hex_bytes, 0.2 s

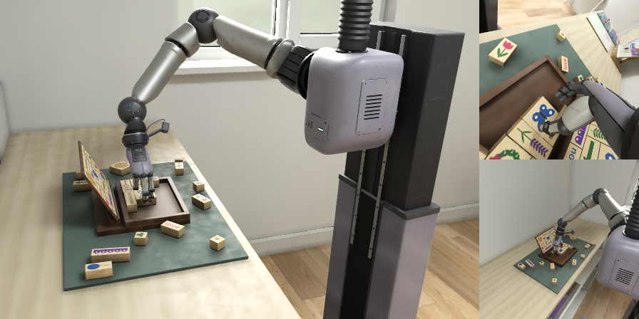R -223 514 1064, -7 98 21, 34 22 -92, 54, tips 13 5 105, 20 72 105, 5 72 106, -8 34 55. Base. Camera 580, 1 37 93, 100 -3 0

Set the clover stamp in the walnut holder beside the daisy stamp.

79A9DB77A73F82791B6688007E180080082C8018008287FA800800800800800800
